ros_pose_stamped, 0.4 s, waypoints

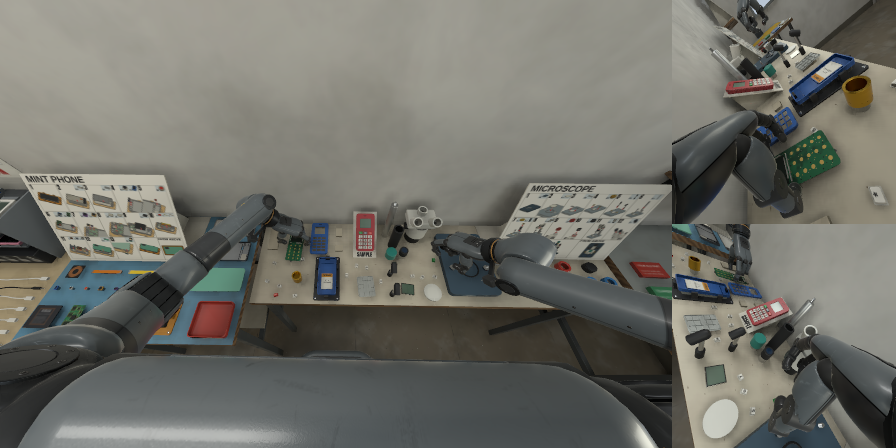R 417 -326 139, -1 1 -100, 83 56 0, 24, tips 17 19 107, 26 74 109, 6 44 75, -13 40 67. L 535 159 26, 1 -1 -100, -5 100 -2, 41, tips 17 -7 117, 27 -85 119, 6 -44 75, -13 -40 66. Base. Camera 122 1 757, 56 1 -83, 2 -100 0
right_pose: {position: {x: 0.4171, y: -0.3261, z: 0.1391}, orientation: {x: -0.467, y: -0.884, z: -0.003, w: 0.007}}
right_gripper: {position: 0.0238}
right_thumb: {thumb_x: 0.0170, thumb_y: 0.0185, thumb_z: 0.1073}
right_index: {index_x: 0.0264, index_y: 0.0739, index_z: 0.1094}
right_middle: {middle_x: 0.0056, middle_y: 0.0438, middle_z: 0.0750}
right_ring: {ring_x: -0.0131, ring_y: 0.0401, ring_z: 0.0666}
left_pose: {position: {x: 0.5352, y: 0.1595, z: 0.0257}, orientation: {x: -0.025, y: 1.000, z: -0.008, w: 0.003}}
left_gripper: {position: 0.0409}
left_thumb: {thumb_x: 0.0172, thumb_y: -0.0071, thumb_z: 0.1174}
left_index: {index_x: 0.0272, index_y: -0.0853, index_z: 0.1190}
left_middle: {middle_x: 0.0056, middle_y: -0.0438, middle_z: 0.0749}
left_ring: {ring_x: -0.0131, ring_y: -0.0404, ring_z: 0.0664}
base: {forward: 0.0000, left: 0.0000, turn_left: 0.000}

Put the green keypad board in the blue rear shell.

right_pose: {position: {x: 0.4170, y: -0.3262, z: 0.1391}, orientation: {x: -0.466, y: -0.885, z: -0.004, w: 0.007}}
right_gripper: {position: 0.0246}
right_thumb: {thumb_x: 0.0169, thumb_y: 0.0185, thumb_z: 0.1072}
right_index: {index_x: 0.0260, index_y: 0.0733, index_z: 0.1094}
right_middle: {middle_x: 0.0056, middle_y: 0.0439, middle_z: 0.0751}
right_ring: {ring_x: -0.0133, ring_y: 0.0401, ring_z: 0.0667}
left_pose: {position: {x: 0.5345, y: 0.1593, z: 0.0071}, orientation: {x: -0.026, y: 1.000, z: -0.007, w: 0.003}}
left_gripper: {position: 0.0401}
left_thumb: {thumb_x: 0.0174, thumb_y: -0.0078, thumb_z: 0.1168}
left_index: {index_x: 0.0278, index_y: -0.0849, index_z: 0.1191}
left_middle: {middle_x: 0.0056, middle_y: -0.0437, middle_z: 0.0752}
left_ring: {ring_x: -0.0131, ring_y: -0.0409, ring_z: 0.0666}
base: {forward: 0.0001, left: 0.0000, turn_left: 0.000}
